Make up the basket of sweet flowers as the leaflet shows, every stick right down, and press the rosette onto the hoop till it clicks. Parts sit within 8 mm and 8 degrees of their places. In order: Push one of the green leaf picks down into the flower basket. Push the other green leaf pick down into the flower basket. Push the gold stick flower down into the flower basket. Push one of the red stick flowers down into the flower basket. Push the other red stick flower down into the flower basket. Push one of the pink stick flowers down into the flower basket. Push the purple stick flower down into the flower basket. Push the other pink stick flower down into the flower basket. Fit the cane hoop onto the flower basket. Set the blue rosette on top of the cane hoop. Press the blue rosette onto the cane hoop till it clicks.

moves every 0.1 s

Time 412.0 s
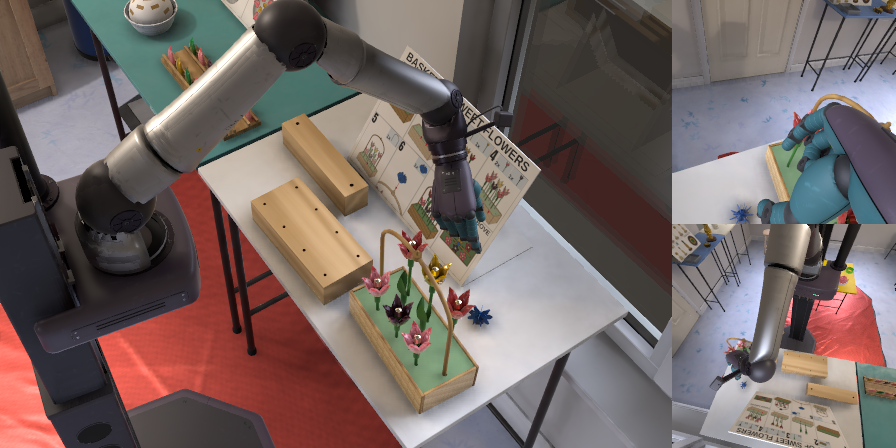C551 R563805487540591491481499402036t515512624i515582625m507544574r490540566l478539559e485700490

R497517503501509497500
R498510501500505498500
hold
hold
R499499499
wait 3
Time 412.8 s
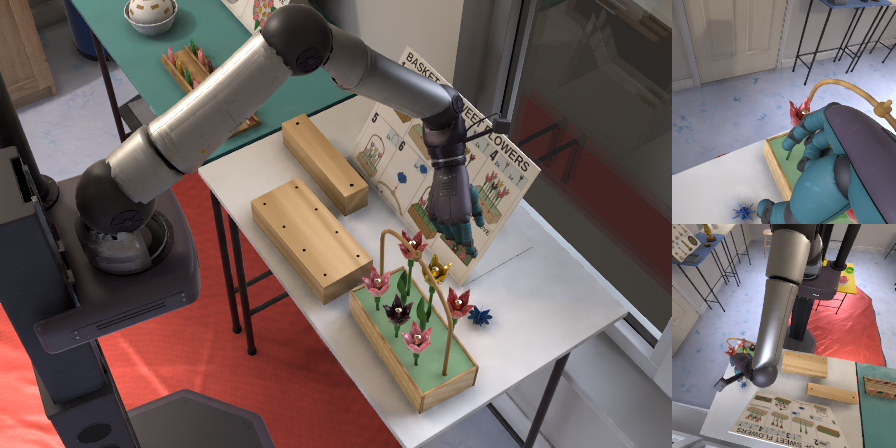C551 R562809487541590489475500403036t515512624i515582625m507544574r490540566l478539559e487704492

hold
R500499498
hold
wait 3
R501505498
R503513498
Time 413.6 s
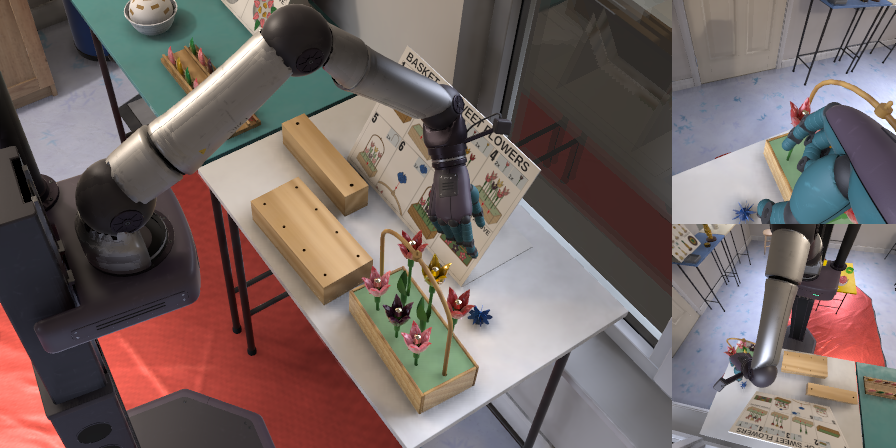C551 R563809487541590489475500403036t515512624i515582625m507544574r490540566l478539559e487704492

R508527497
R511541496
R514553496e520544508
R514561496501500500500e521552508
R512565497e519556508
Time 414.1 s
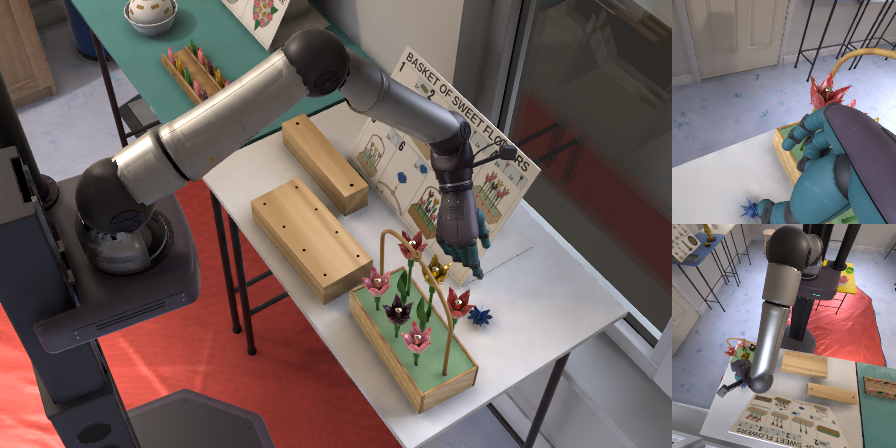C551 R568826486541591489475500403036t515512624i515582625m507544574r490540566l478539559e494718494

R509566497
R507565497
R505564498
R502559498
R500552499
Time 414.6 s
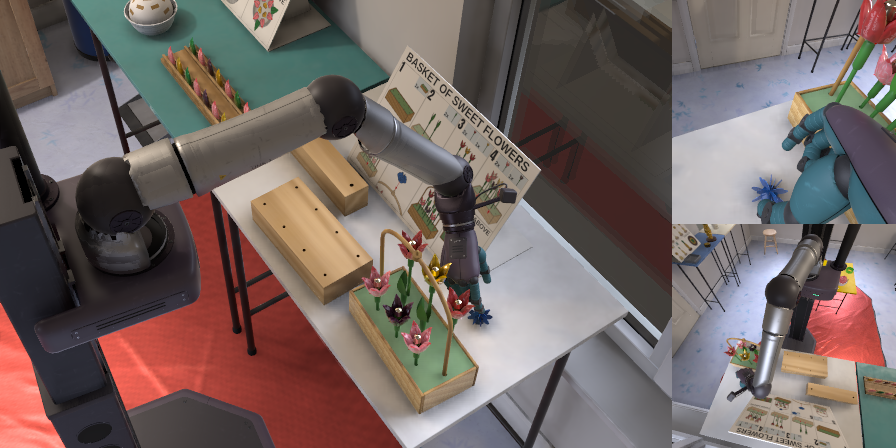C551 R571850485541591489475500403036t515512624i515582625m507544574r490540566l478539559e500742495

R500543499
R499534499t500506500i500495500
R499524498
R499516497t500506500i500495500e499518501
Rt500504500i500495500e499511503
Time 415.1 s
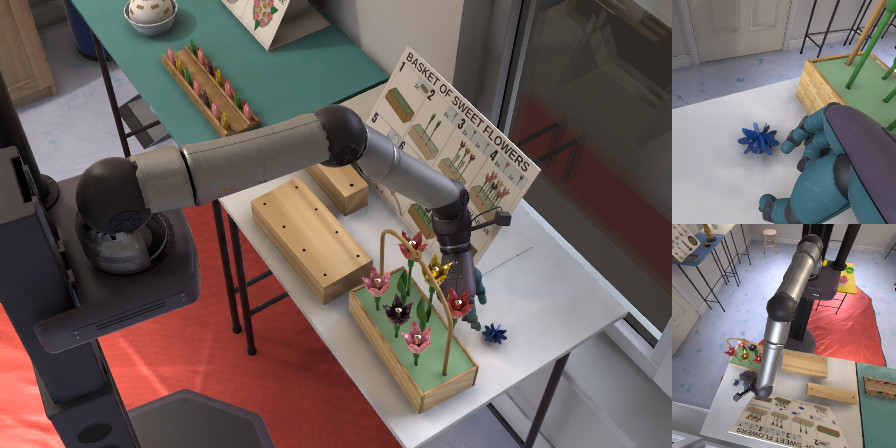C551 R571866485541591489475500403029t515517624i515578625m507544574r490540566l478539559e500755495

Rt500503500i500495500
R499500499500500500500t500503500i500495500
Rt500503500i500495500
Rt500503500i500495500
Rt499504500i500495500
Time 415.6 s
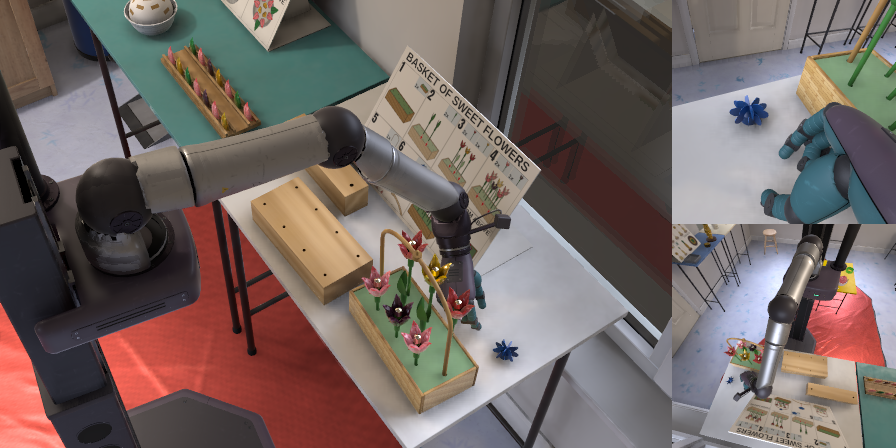C551 R571867485541591489475500403021t515521624i515570625m507544574r490540566l478539559e500756496

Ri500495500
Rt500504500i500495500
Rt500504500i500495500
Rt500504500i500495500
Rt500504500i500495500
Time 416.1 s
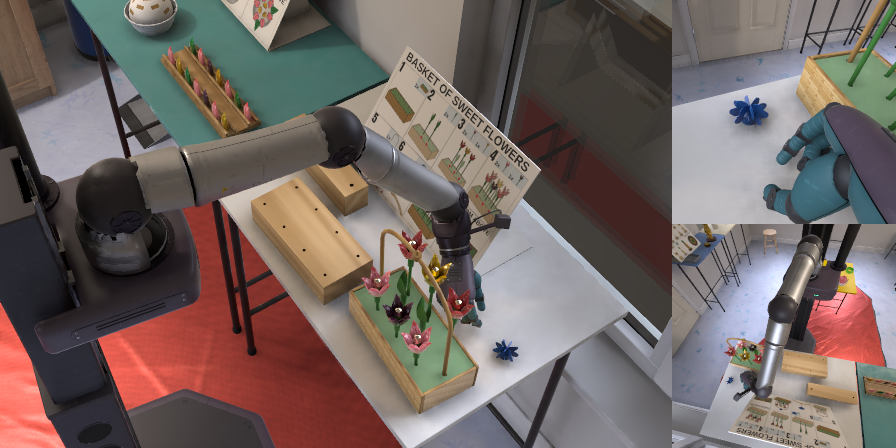C551 R571867485541591489475500403012t515527624i515563625m507544574r490540566l478539559e500756496

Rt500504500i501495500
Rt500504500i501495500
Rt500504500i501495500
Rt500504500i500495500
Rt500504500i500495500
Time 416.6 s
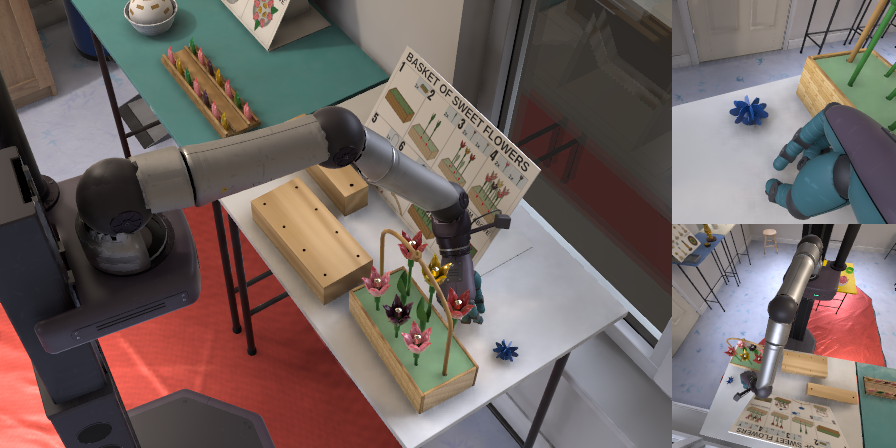C551 R571867485541591489475500403002t515532624i516556626m507544574r490540566l478539559e500756496

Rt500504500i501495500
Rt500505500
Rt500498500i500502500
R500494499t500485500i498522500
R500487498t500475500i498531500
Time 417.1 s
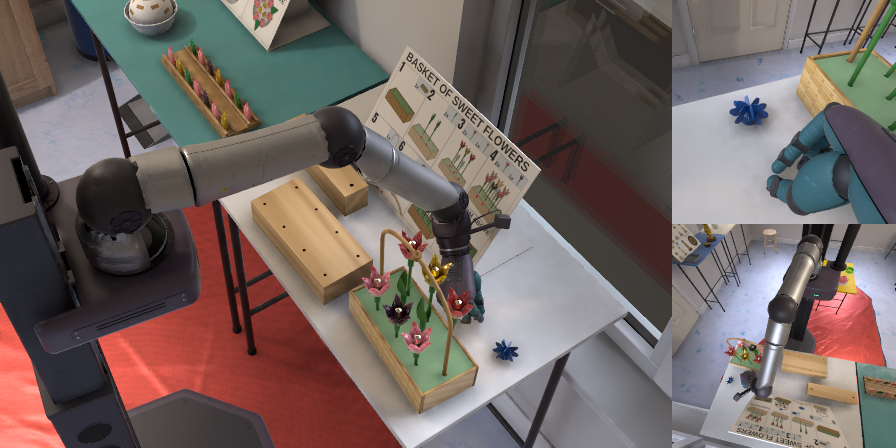C551 R571867485541591489475500403002t515533624i516556626m507544574r490540566l478539559e500756496

R502479494500498502500
R504475490500495504500
R508474485501491506500
R510477480501487508500
R512481476501485510500
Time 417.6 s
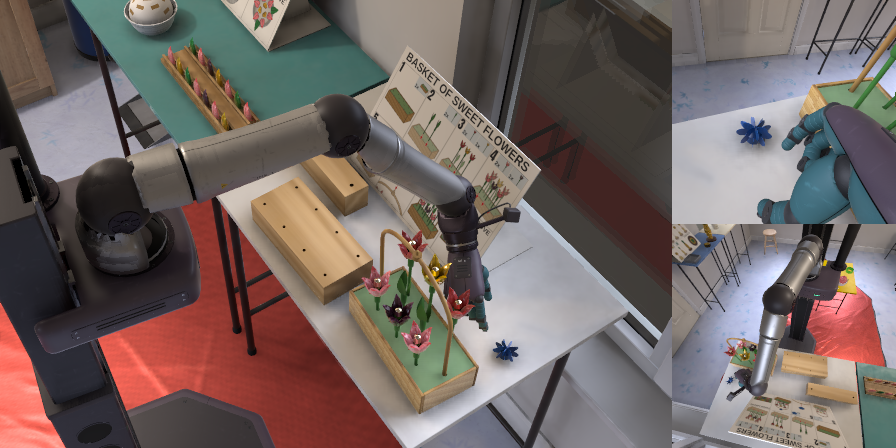C551 R573858481536593493483499401036t515512624i515582626m507544574r490540566l478539559e501746492

R513486474501484510500
R514491475501485510500
R513496476501486509500
R512502477501489507500
R511507478501491505500
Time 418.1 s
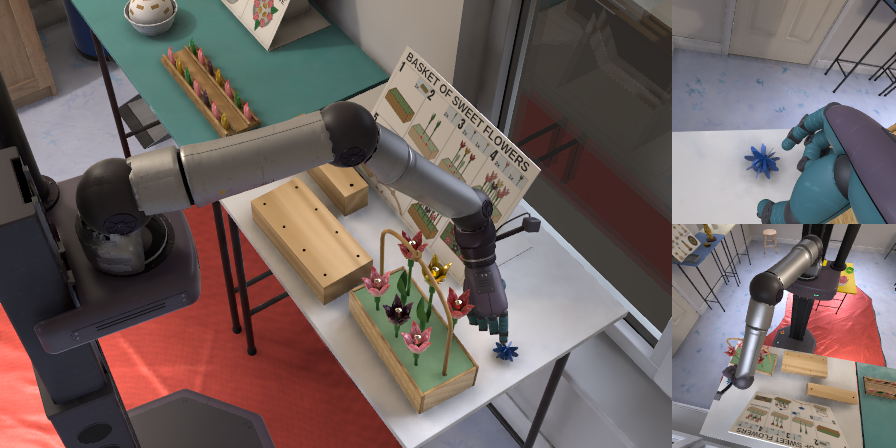C551 R579855471524597501504500400036t515511624i515582626m507544574r490540566l478539559e504741482

R510515481
R508521485500497502500
R505524490
R502524494t500506500i500496500
R500520496e501521502
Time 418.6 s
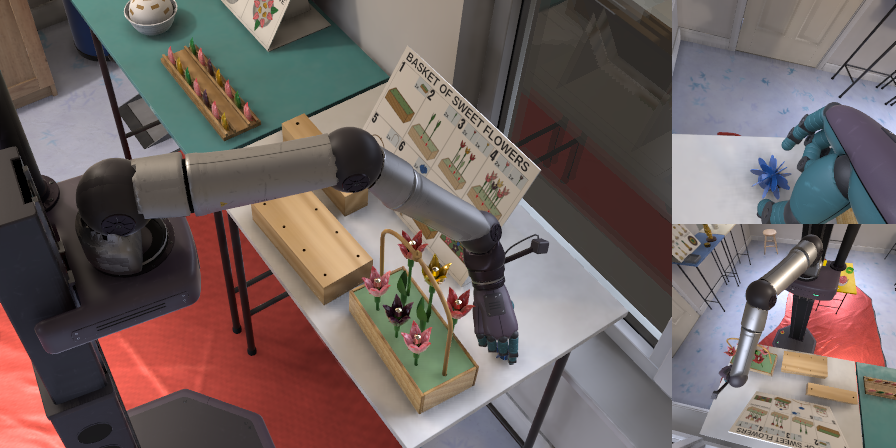C551 R582863466520598502509500400035t515512624i515582626m507544574r490540566l478539559e506750477

R499514497t500506500i500496500
R500507498t500504500i500495500
Rt500503500i500495500
Rt500503500i500494500
Rt500504500i500494500
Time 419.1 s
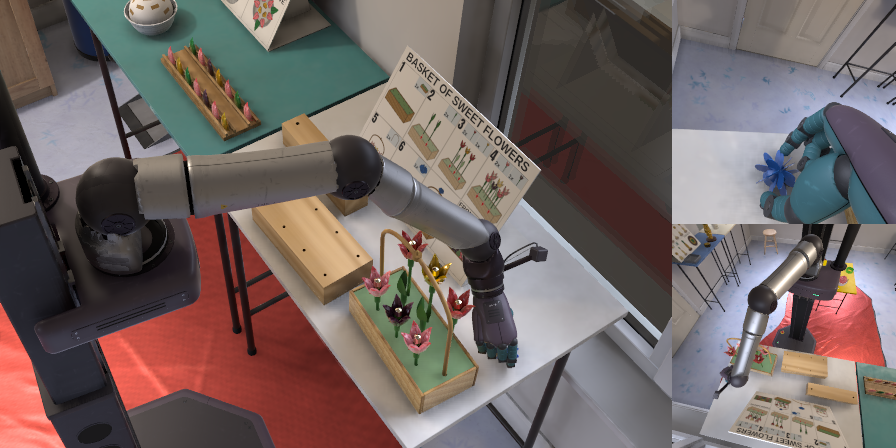C551 R582867465520598502509500400025t515519625i515574626m507544574r490540566l478539559e506754478

Rt500501500i500497500
Rt500503499i500497499m500500499r500500499l500500499
Rm500500498r500500498l500501498
Rt500505499i500495499m500500497r500500497
Rl501501498
hold
R499496499
R499490499
R499479500
